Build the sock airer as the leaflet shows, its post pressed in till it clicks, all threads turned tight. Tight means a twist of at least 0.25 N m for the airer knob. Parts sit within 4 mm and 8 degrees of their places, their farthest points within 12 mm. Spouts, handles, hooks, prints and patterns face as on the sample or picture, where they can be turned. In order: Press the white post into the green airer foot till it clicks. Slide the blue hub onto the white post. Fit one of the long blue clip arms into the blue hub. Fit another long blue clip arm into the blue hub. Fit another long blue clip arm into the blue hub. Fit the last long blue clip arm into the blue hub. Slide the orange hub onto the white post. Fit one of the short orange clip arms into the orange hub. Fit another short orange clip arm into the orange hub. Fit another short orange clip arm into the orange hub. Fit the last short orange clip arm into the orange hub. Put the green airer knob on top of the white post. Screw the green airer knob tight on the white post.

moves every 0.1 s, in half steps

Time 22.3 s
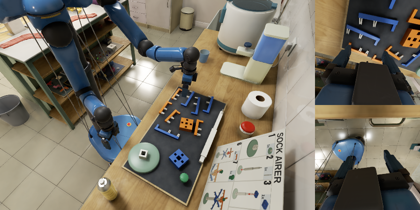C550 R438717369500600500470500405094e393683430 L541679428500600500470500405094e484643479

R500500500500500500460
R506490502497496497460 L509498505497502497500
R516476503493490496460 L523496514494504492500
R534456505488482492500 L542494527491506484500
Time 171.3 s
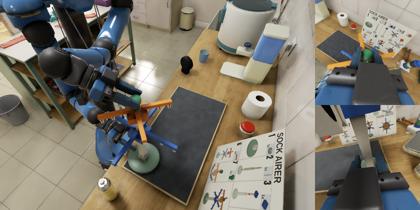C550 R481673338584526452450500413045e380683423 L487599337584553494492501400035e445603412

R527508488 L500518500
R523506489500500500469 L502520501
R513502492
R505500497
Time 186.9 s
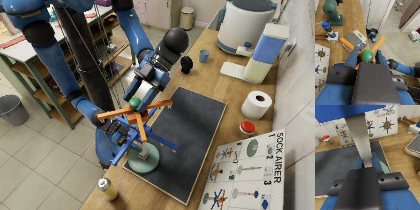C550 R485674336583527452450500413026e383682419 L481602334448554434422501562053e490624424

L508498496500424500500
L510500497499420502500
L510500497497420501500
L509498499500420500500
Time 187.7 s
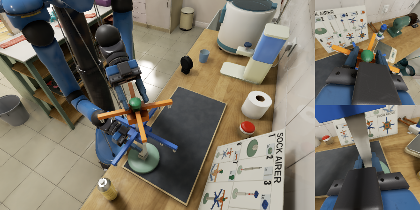C550 R485674336584527452450500413026e384682419 L486602334545553428415500447053e459637423

L506500506503420499500
L506500506501420498500
L504500506500422500500
L504498508502428501500
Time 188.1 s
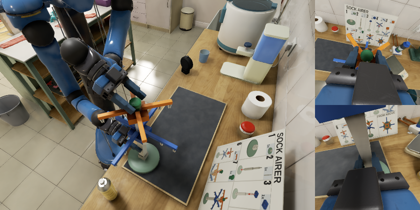C550 R485674336584527452450500413026e384682419 L487602335575553461454500411053e447625417

L503498510502438501500
L502498507500446500476
L501500504500458500500
L501500504500472500500
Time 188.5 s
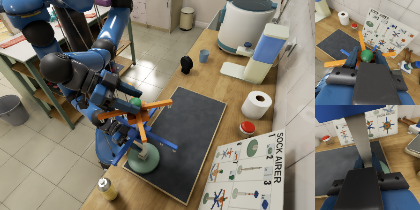C550 R485674336584527452450500413026e383682419 L487601337585553496495501400053e445604412

L501500503500486500500
L501500503
L502502501499506502500
L501502498500516500500
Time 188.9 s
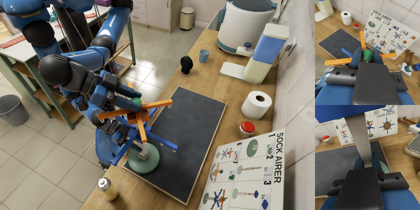C550 R485674336584527452450500413026e383682419 L487601337585553498498501400035e445600411

L501502496500530500493
L501502496499542502504
L500502494500550500500
L500502494500560500500
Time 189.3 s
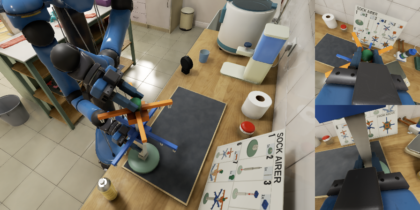C550 R485674336584527452450500413026e383682419 L486601336579553471465501406035e445618415

L498502493500568500500
L498502493500572500500
L498502493500572500500
L496502492500572500500
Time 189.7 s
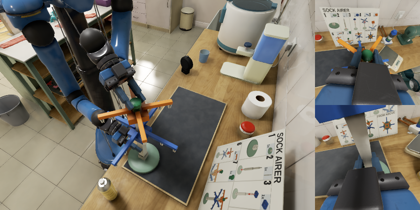C550 R485674336583527452450500413026e384682419 L486602335553554434422501438035e453633420

L496502494500572500500
L493502496500572500500
L493502496500572500500
L493502496500572500500
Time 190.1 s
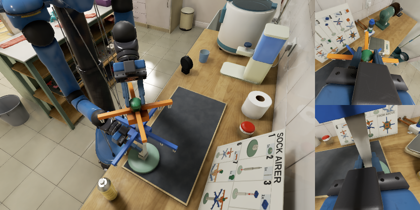C550 R485674336583527452450500413026e384682419 L484602334511554416401501487035e467638424

L492502497500572500500
L492502499500572500500
L492502499500572500500
L491502501500572500500
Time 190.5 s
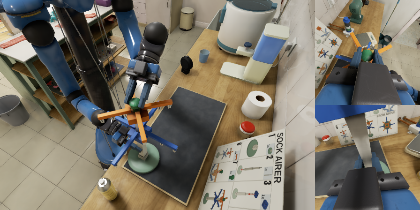C550 R485674336583528452450500413026e384682419 L482602334466554423409501541035e483634426

L493502502500572500500
L493502502500572500500
L494502504500568500500
L495502503500558500500
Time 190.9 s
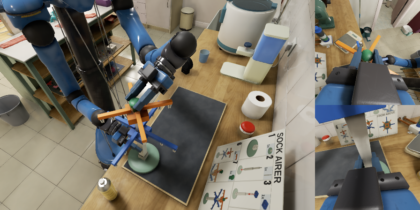C550 R485674336583527452450500413026e384682419 L481602335431553451443501582035e492619423

L497502503500550500500
L497502503500540500500
L497502501500528500500
L498502499500516500500
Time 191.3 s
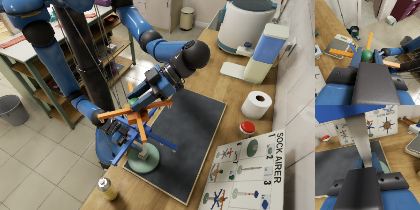C550 R485674336583527452450500413026e384682419 L481602336420553472467501594035e494599420

hold
hold
L501502498500498500518
L501502498500496500500
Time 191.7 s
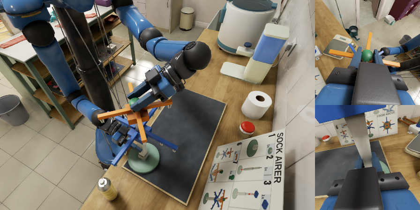C550 R485674336583527452450500413026e384682419 L481602336420553473468501595035e494597420

L501502498500488500500
L501502496500478500500
L502502494500466500500
L504500495500456500500
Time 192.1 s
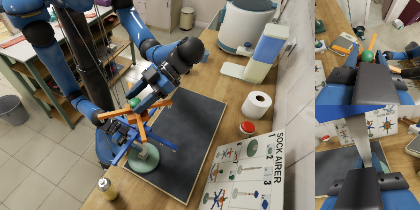C550 R485674336583527452450500413026e384682419 L481602335428554457449501586053e494610421

L503500497500448500500
L504498495500438500500
R502500501 L506498496500428500500
L508498496499422502500
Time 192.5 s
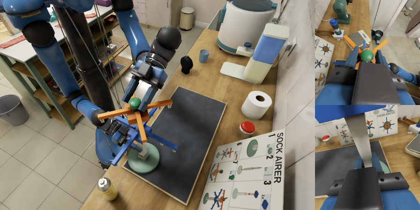C550 R485674336583527452450500413026e383682419 L482602334458554427414501550053e488629425

L508500496499420502500
L510500497500420500500
L510498497501420498500
L511498499501420498500
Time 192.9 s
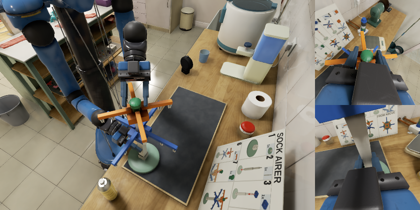C550 R485674336584527452450500413026e384682419 L484602334501553416400500499053e473638425

L510500501500418500500
L509500503500418500500
L509498505501418498500
L509500505503418499500
